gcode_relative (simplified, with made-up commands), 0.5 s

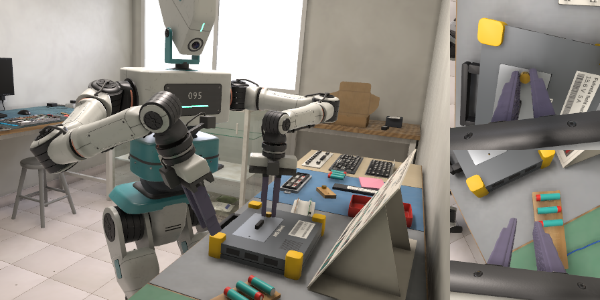R 547 -212 152, 5 42 -91, 99 -11 0, 28. L 390 108 59, 0 0 -100, 66 75 0, 16. Base. Camera 1172 -663 492, -77 59 -23, 60 80 5

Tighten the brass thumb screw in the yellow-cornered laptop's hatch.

T2 G91 G1 X0.1 Y0.3 Z-0.1 A0.0 B0.0 C-22.0 S28.5
